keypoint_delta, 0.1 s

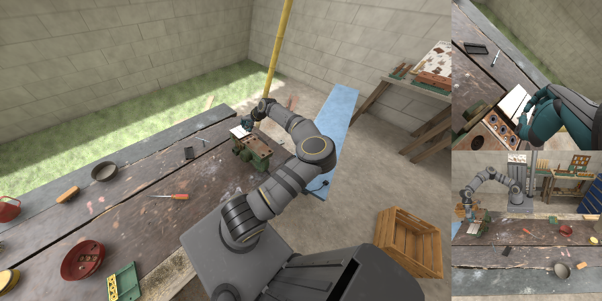R 111 581 606, 3 99 -11, -57 10 81, 3, tips 15 26 90, 16 47 91, 6 37 57. Base. Head -38 52. Camera 1560, 0 78 62, 100 0 0

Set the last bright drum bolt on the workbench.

R483496499490501506500500502t500503499i500497498m500500501 B500500500 E500500
